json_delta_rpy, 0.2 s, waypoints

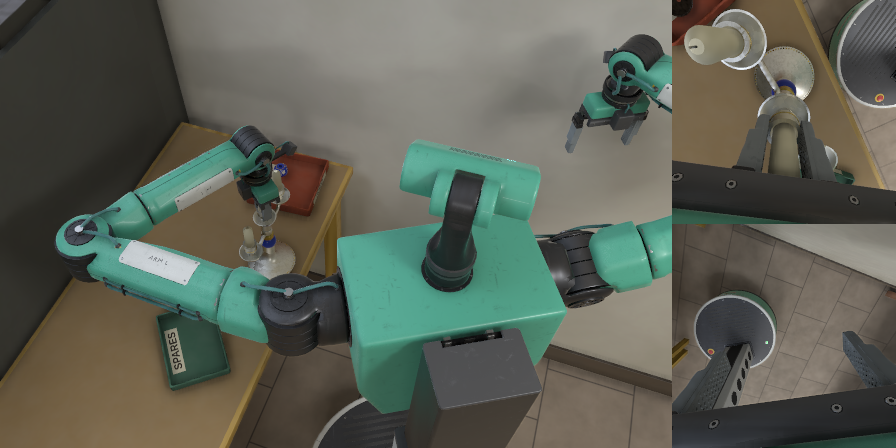R 353 -416 1231, 0 0 -100, 0 -100 0, 110. L 473 275 1016, 1 -1 -100, -94 -35 0, 28. Base. Camera -460 257 2207, 58 -9 -81, -17 -98 -1

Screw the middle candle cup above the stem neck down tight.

{"right": {"position": {"x": 0.4, "y": 0.7, "z": 0.2}}, "left": {"position": {"x": 0.0, "y": -0.9, "z": -5.1}, "rotation": {"roll": 0.5, "pitch": 0.0, "yaw": -20.7}, "grip": 0.00}}
